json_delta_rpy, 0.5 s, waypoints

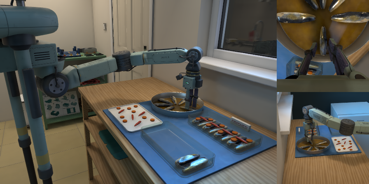R 752 -350 47, 0 0 -100, 100 9 0, 36. Base. Camera -75 -880 451, 63 70 -34, 74 -67 0

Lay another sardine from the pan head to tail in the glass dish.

{"arm": {"position": {"x": 0.3, "y": 0.3, "z": -8.4}}, "base": {"forward": -0.2, "left": 0.1, "turn_left": 0.0}}
